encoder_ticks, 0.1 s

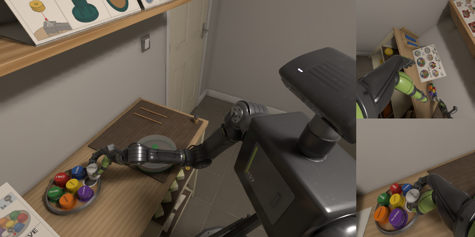R joints 18 15 -6 102 -17 -69 100, 600 -320 89, 74 20 -64, 26 -97 0, 40, tips 14 17 124, 24 72 125, 6 72 125, -10 42 56, -22 41 51. L joints -1 28 45 134 79 -79 81, 393 307 299, 45 -89 -9, -84 -45 30, 96, tips 15 12 123, 21 -106 124, 4 -106 125, -13 -107 122, -28 -104 102. Torso joints 473. Base. Camera 404 241 795, -19 -74 -64, -98 21 4
2249,2222,1983,3212,1856,1258,3185,40,14,17,124,24,72,125,6,72,125,-10,42,56,-22,41,51,2034,2368,2560,3577,2947,1146,2965,96,15,12,123,21,-106,124,4,-106,125,-13,-107,122,-28,-104,102,473,0,0,2048

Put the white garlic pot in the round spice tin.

2250,2222,1982,3210,1857,1258,3184,25,16,35,121,23,63,123,6,65,122,-10,42,56,-21,40,52,2034,2367,2559,3576,2948,1146,2965,96,15,12,123,21,-106,124,4,-106,125,-13,-107,122,-28,-104,102,473,0,0,2048
